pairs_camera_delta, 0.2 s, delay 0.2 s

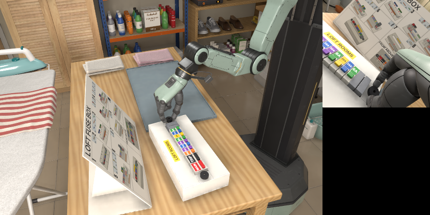R 32 37 1055, 1 82 58, -87 29 -39, 9, tips 20 37 149, 20 78 150, 8 53 78, -13 51 69. Base. Camera 735, -5 -81 -59

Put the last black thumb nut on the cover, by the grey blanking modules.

position x=+0 y=+0 z=+0 rotation rx=+0.3 ry=+13.6 rz=+9.9 grip=-9 thumb thumb_x=+0 thumb_y=+5 thumb_z=-1 index index_x=+0 index_y=-5 index_z=-1 middle middle_x=+0 middle_y=+0 middle_z=+0 ring ring_x=+0 ring_y=+0 ring_z=+0 | base forward=+0 left=+0 turn_left=+0.0
